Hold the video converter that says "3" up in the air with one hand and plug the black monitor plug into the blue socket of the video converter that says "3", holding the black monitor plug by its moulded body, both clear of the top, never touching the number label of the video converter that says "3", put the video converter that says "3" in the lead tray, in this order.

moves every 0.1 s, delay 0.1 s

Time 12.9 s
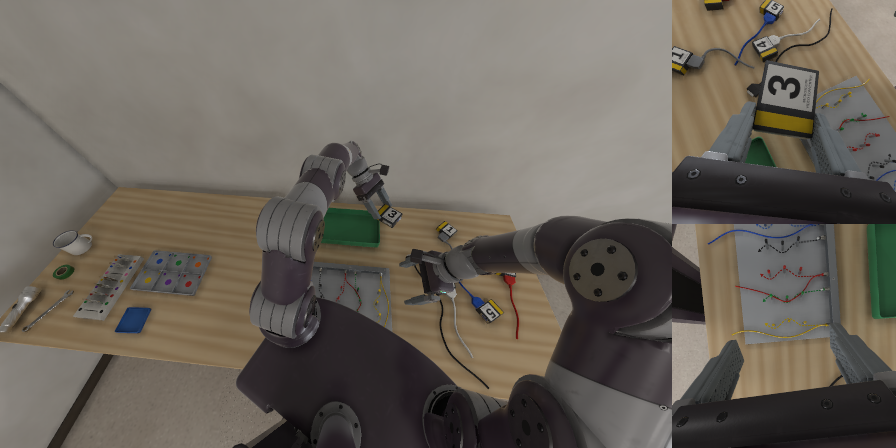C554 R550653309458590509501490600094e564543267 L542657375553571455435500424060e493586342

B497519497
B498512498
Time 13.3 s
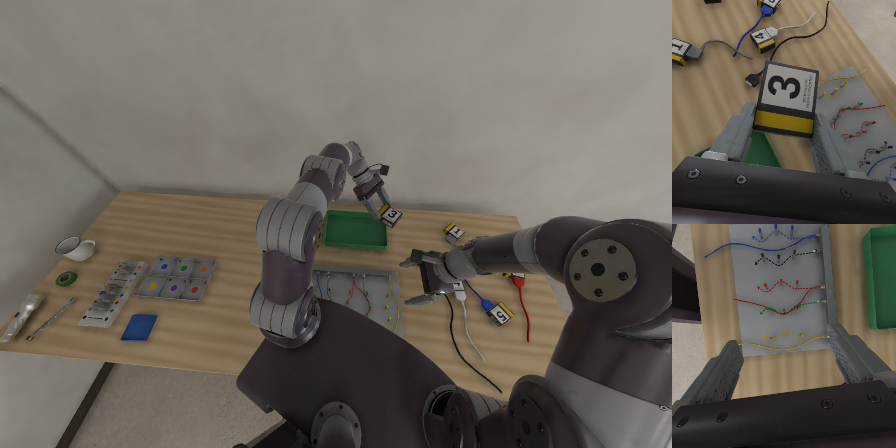C554 R550653309459591509501490600094e566543266 L542657375553571455435500424060e495586341

hold
hold
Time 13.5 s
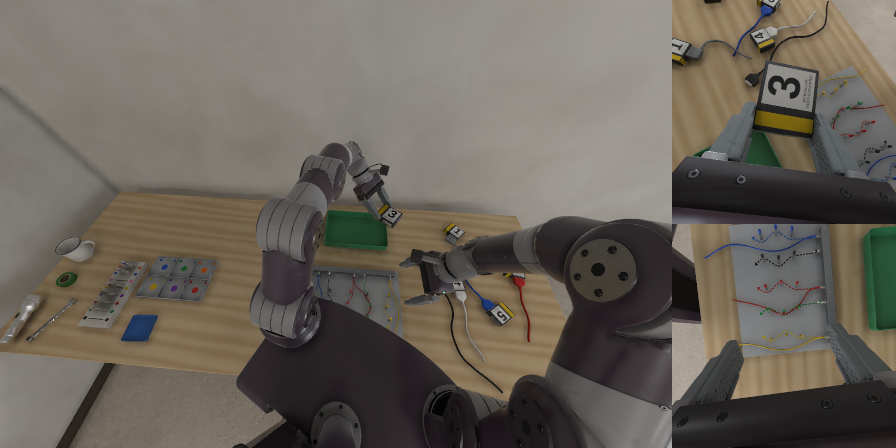C554 R550653309458590510501490600094e565543266 L542657375553572455435500424060e494586342

hold
hold
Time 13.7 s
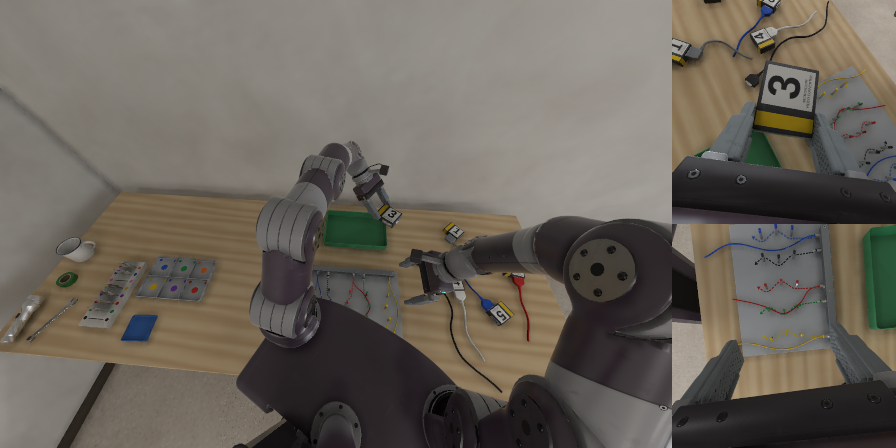C554 R549653309458590510501490600094e564543267 L541657375553572455435500424060e493586342

R499501499 L499501499
R500506498e500508501 L500506498e500508501
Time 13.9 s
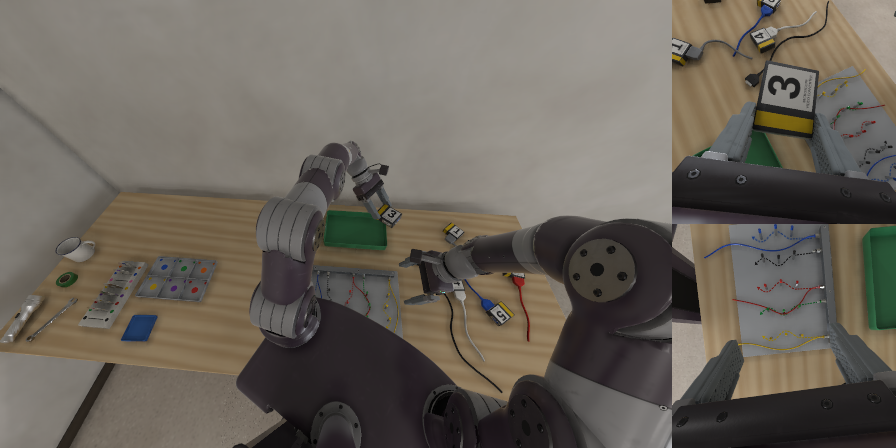C554 R549653309458590510501490600094e565543267 L541657375553571455435500424060e494586342

R501513498e500515500 L501512498e500515500
R501520498e500521500 L501518499e500520500
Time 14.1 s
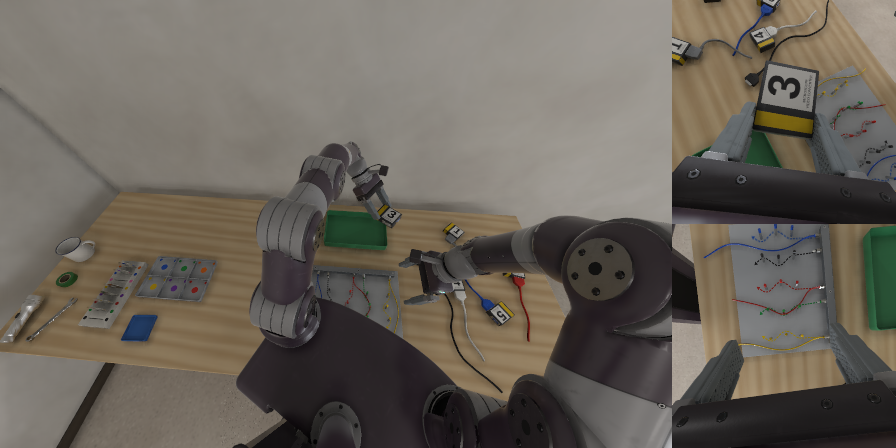C554 R549653309458590509501490600094e565544267 L541658375553571455435500424060e494587342

R500524499e501524503 L500523499e501524501
R500527499e501525505 L500527499e501526502
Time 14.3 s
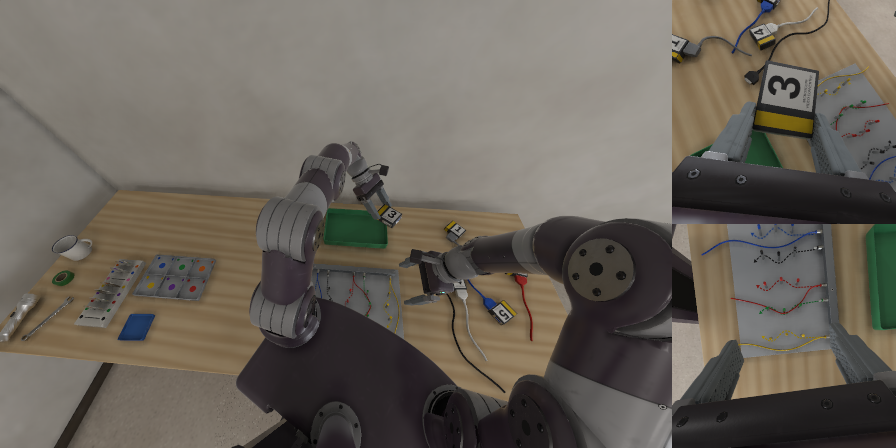C554 R549654309458590510501490600094e565545267 L541658375553572455435500424060e493587342

R500525499e501524503 L500524499e500524501
R500522499e500522500 L500521499e500522500
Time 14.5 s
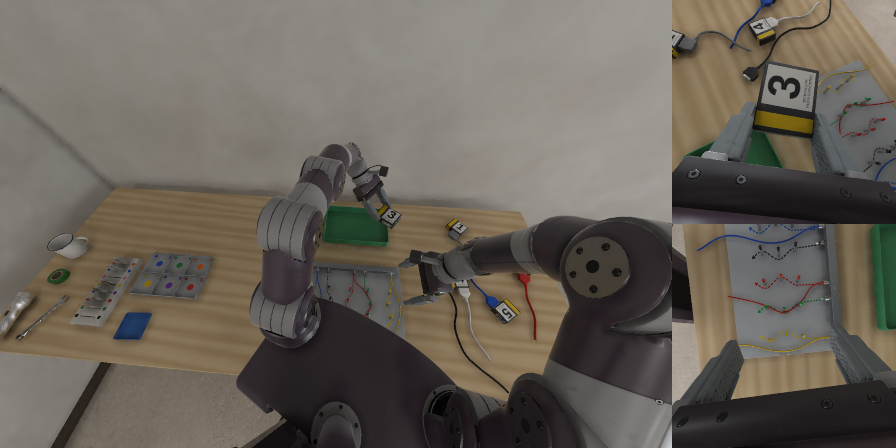C554 R549655309458590509501490600094e565545268 L541659375553571455435500424060e494588342

R500520498e500522499 L499519498e500522500
R500522498e500523501 L499521498e500523500
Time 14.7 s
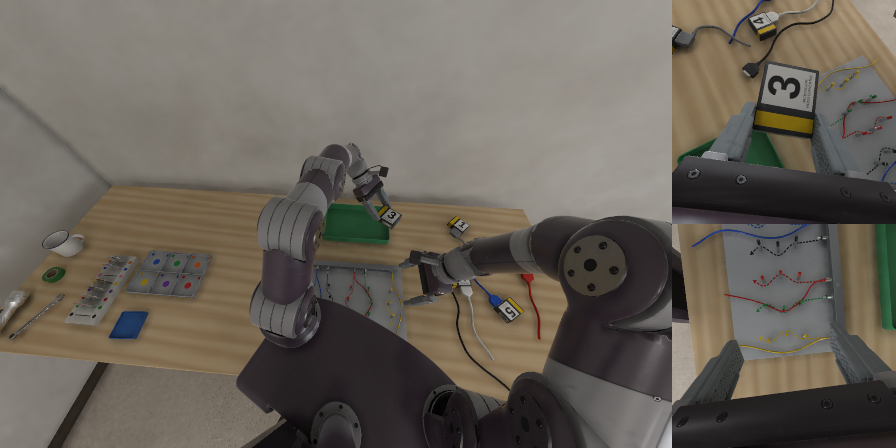C554 R549655309458590510501490600094e565545268 L541659375553571455435500424060e494588342

R500522499e500523501 L500522499e500524501
R500521499e500522500 L500521499e501523501
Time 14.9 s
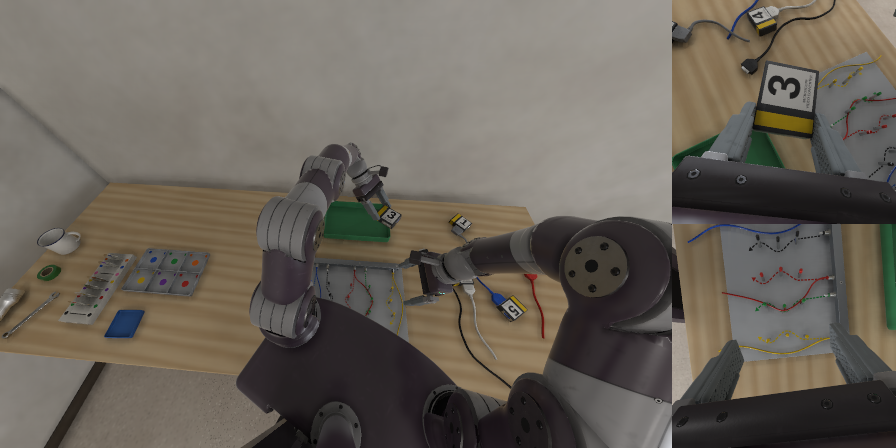C554 R549655309458590510501490600094e565545268 L541659375553572455435500424060e494588342

R500521499e500522500 L500521499e500523500
R500521498e500522500 L500521499e500523500
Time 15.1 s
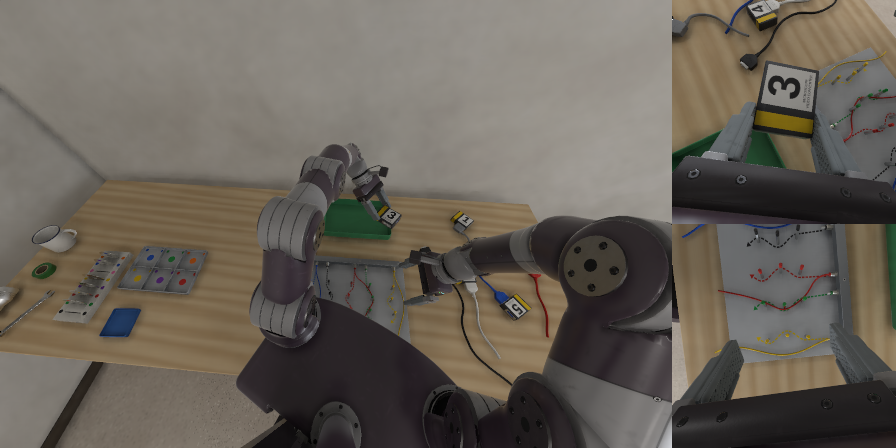C554 R549655309458590510501490600094e565545268 L541659375553571455435500424060e494588342

R500521499e500522500 L500520499e500522500
R500521499e500522501 L500520499e500522500
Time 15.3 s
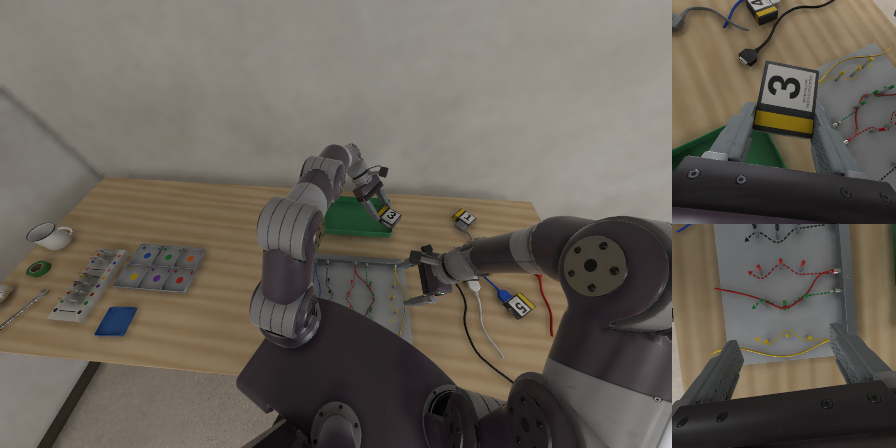C554 R549655309458590510501490600094e565545268 L541659375553572455435500424060e494588342

R500520499e500522500 L500519499e500522500
R500516499e499519496 L500515499e500520499
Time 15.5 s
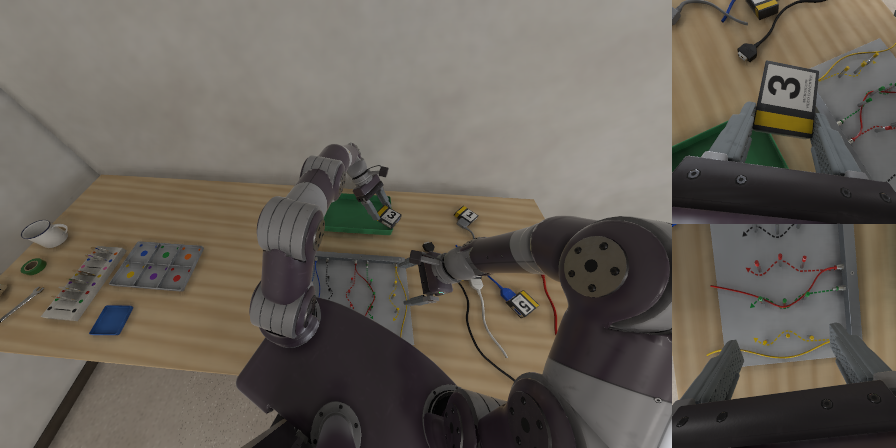C554 R549655309458590509501490600094e565545268 L541659375553572455435500424060e494588342

R500509499e499513496 L500508498e500513499
L500502498
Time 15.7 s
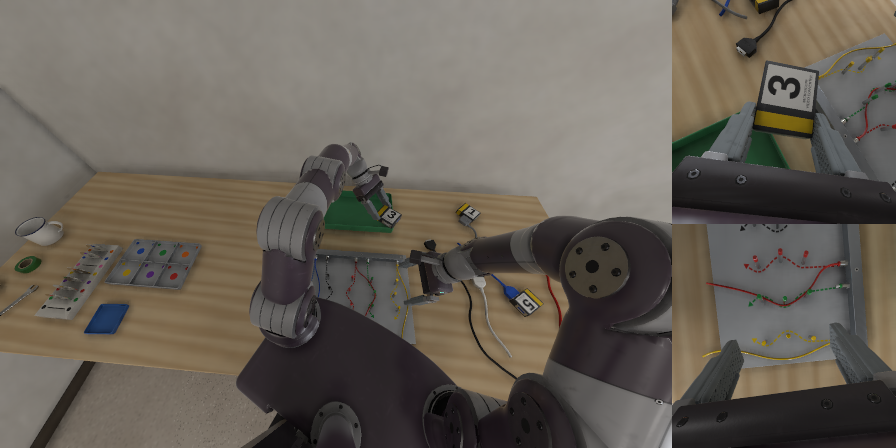C554 R549653309458590510501490600094e565544266 L541658375553572455435500424060e493586341

hold
hold
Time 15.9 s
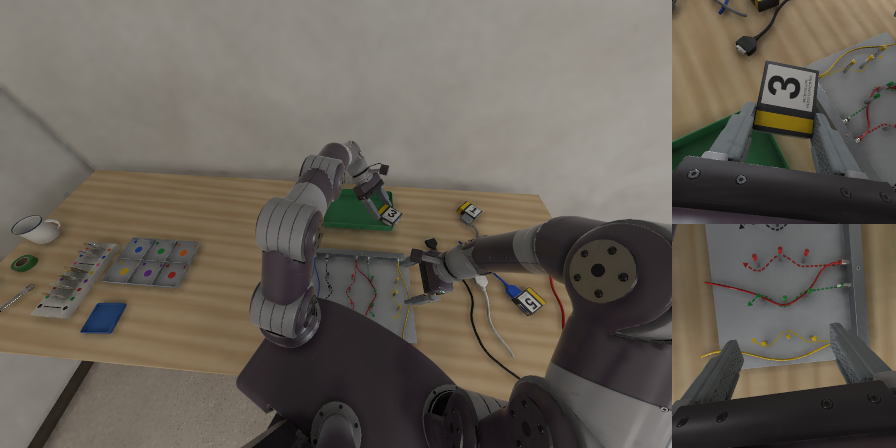C554 R549653309458590510501490600094e565543266 L541657375553572455435500424060e494586342

hold
hold
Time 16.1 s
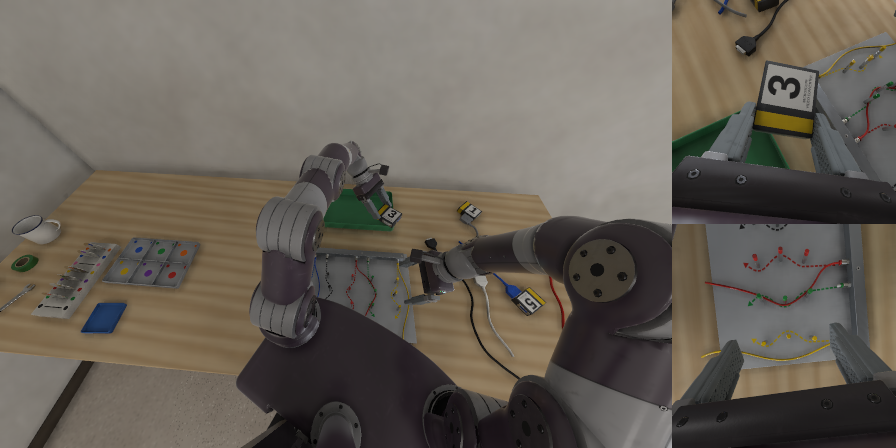C554 R549653309458590510501490600094e565543267 L541657375553572455435500424060e494586342

R504500503500503501470
R510500510500508502500
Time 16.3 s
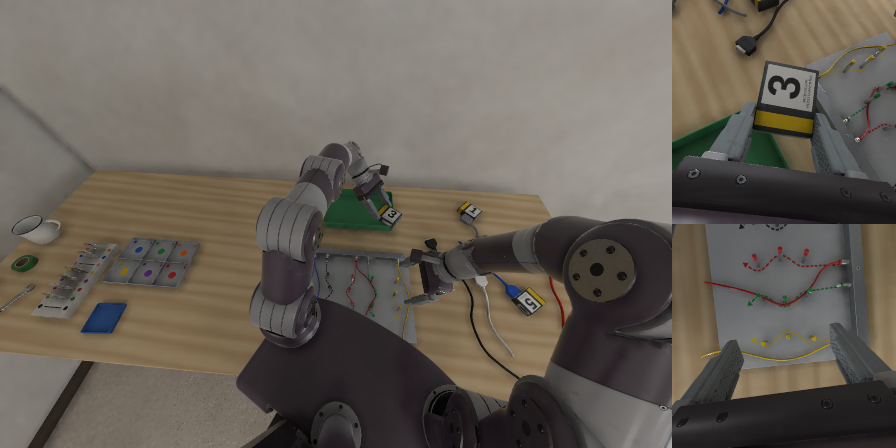C554 R550653309458590510502490600094e565543267 L541657375553571455435500424060e494586342

R518500518499513503500
R525501525499518504500
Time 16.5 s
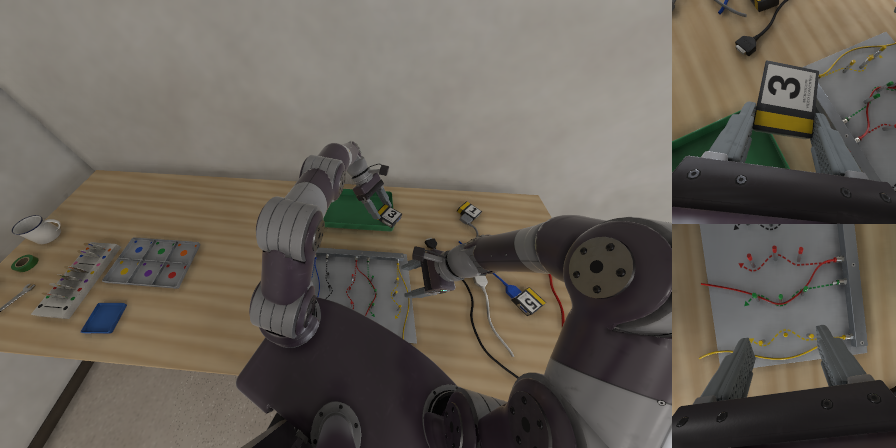C554 R552653312457590512509491599064e568545269 L541657375553572455435500424060e494586342

R529502530500521505500
R531503533500523505500
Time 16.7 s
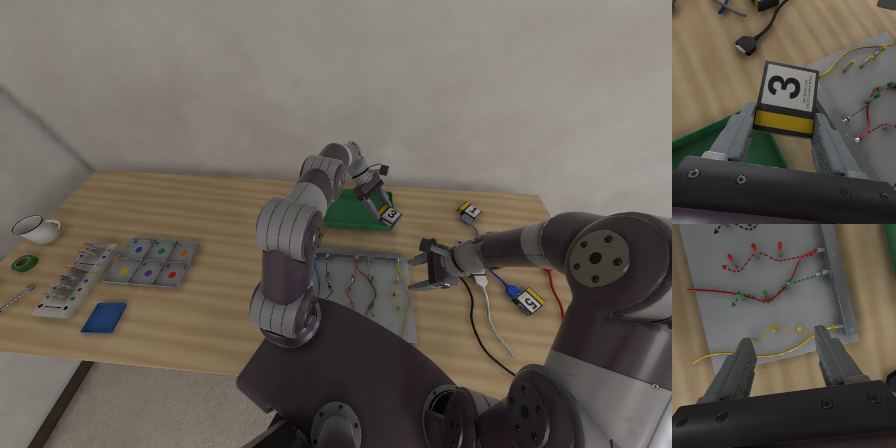C554 R558653318456588517523492597064e571547271 L541657375553572455435500424060e494586342

R532505533501523505500
R532507533502524505500
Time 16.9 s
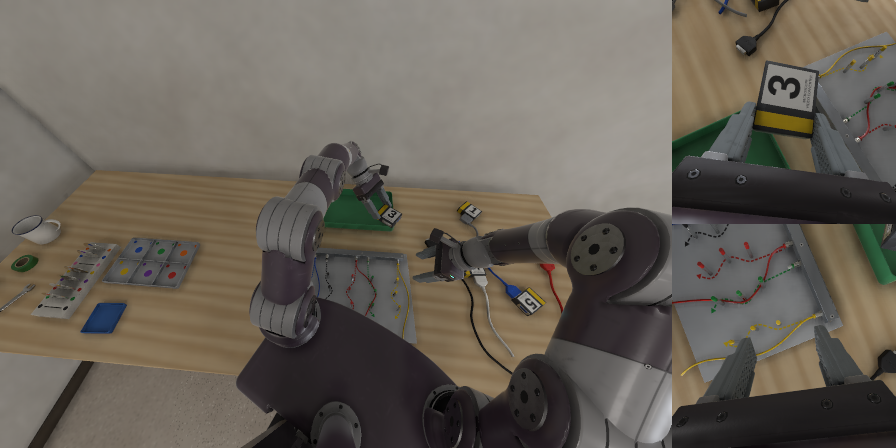C554 R564654325456587524538494592064e575549274 L541657375553572455435500424060e493586342

R533509534502524505500
R533511533502524505500
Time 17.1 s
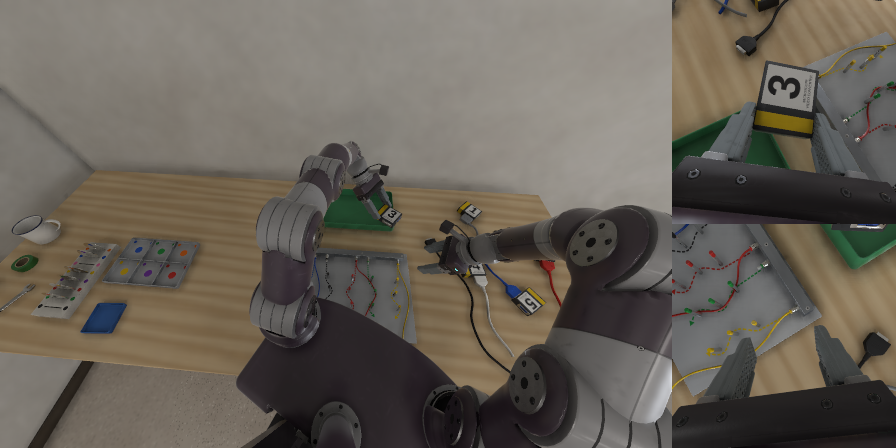C554 R571656332457585532554495584064e579553277 L541657375553572455435500424060e493586341

R532513532503524505500
R531516532504525504500
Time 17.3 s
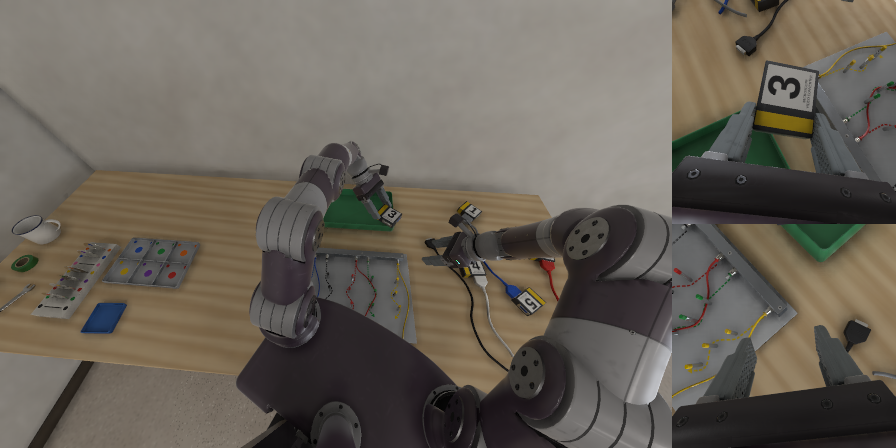C554 R578658339460583540567497574064e583557280 L541657375553572455435500424060e493586341

R530520530504525504500
R528523527504524504500
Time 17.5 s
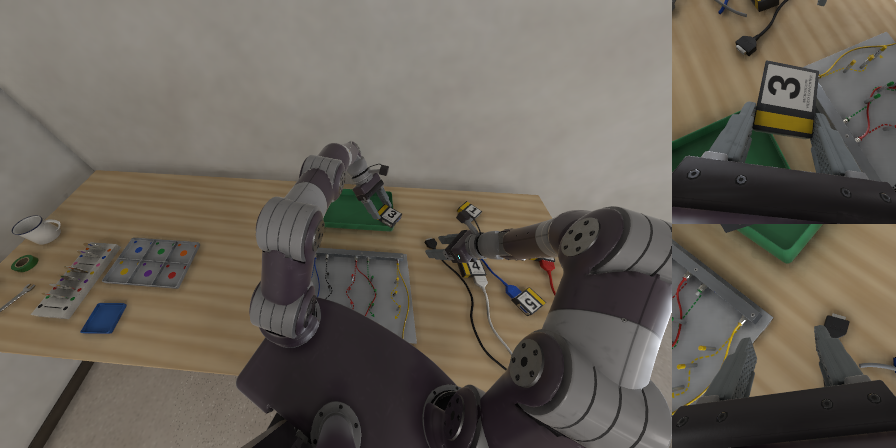C554 R584662346465580548579498561064e585562283 L541657375553572455435500424060e493586341

R525525523504522503500
R520524518504519502500
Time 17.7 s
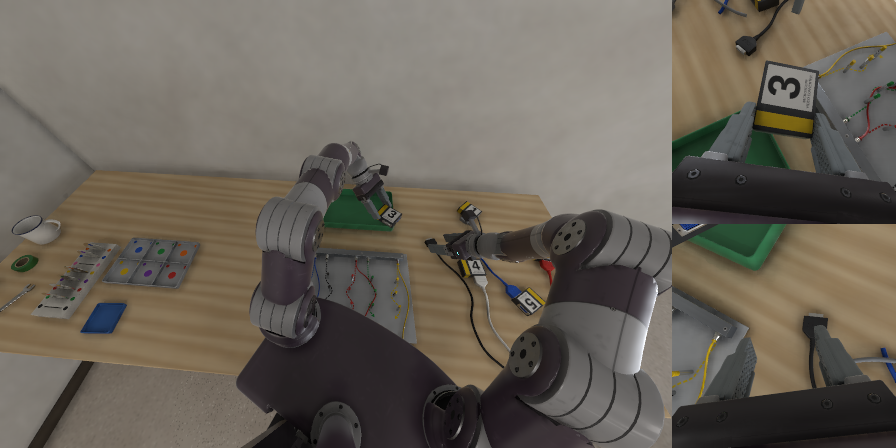C554 R590667352470578555588500547064e588567286 L541657375553572455435500424060e493586341

R513520511504515501500
R508514506503511500500
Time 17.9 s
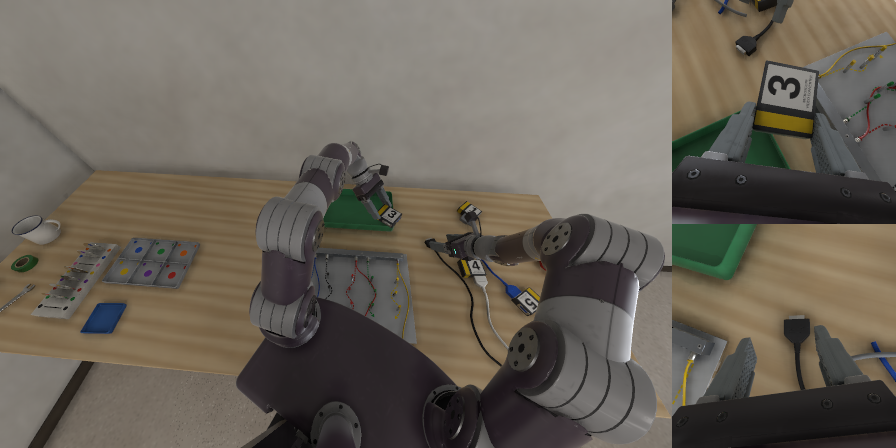C554 R594672355476576560593501536064e589572287 L541657375553572455435500424060e493586341

R504507503
R501502501501502500500
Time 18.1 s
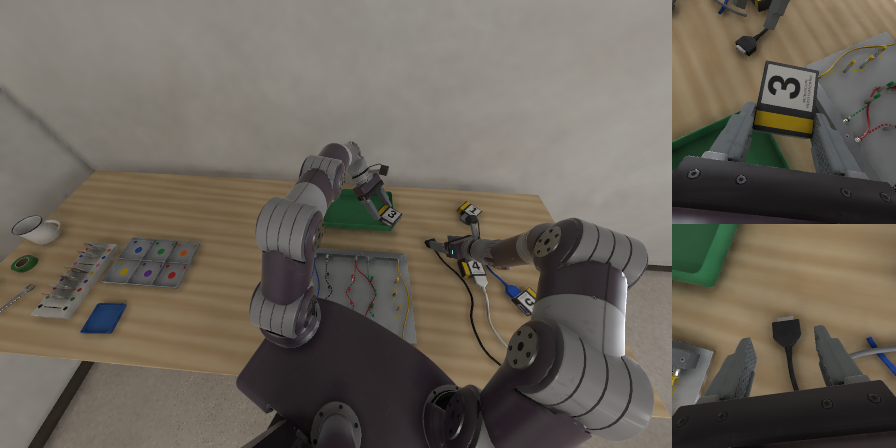C554 R595675356480575563596500530064e589574288 L541657375553572455435500424060e493586341

hold
hold
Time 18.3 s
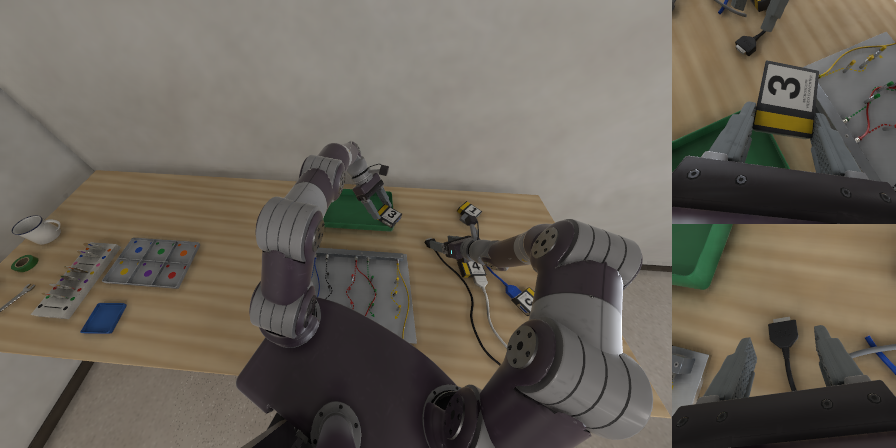C554 R595676357480575564596500529064e589574288 L541657375553572455435500424060e493586341

hold
hold
R499499498
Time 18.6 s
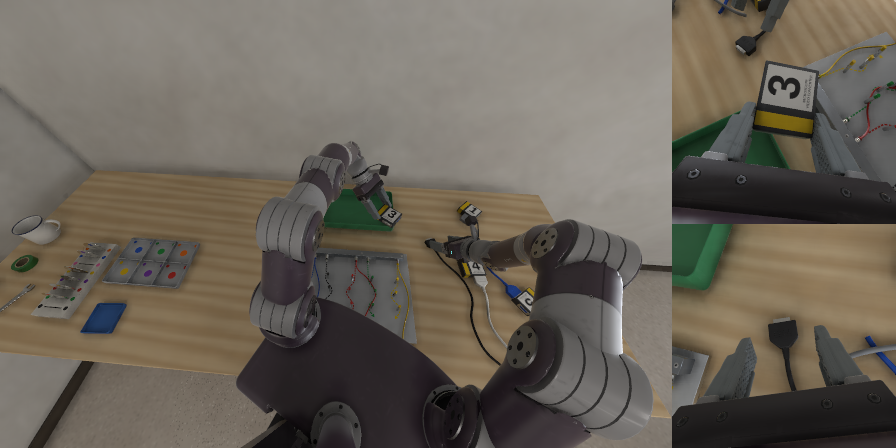C554 R595675357481575564596500529064e589574288 L541657375553572455435500424060e493586341

R499498498
hold
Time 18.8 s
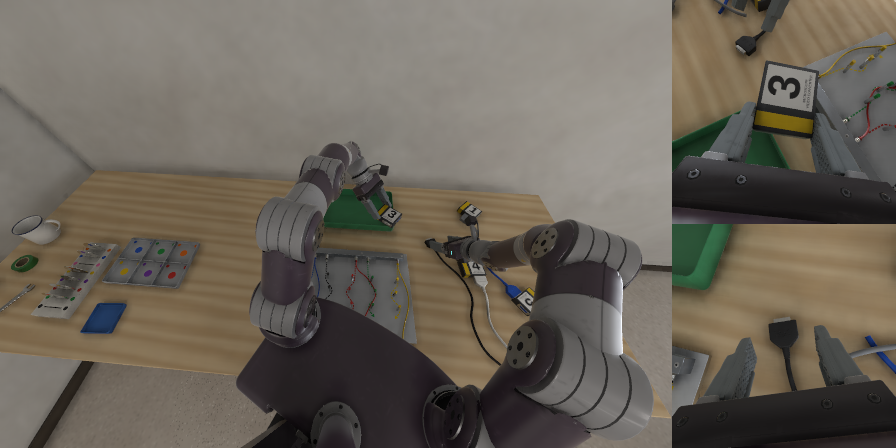C554 R595675356481575564596500529064e589574288 L541657375553572455435500424060e493586341

hold
hold
R497504504
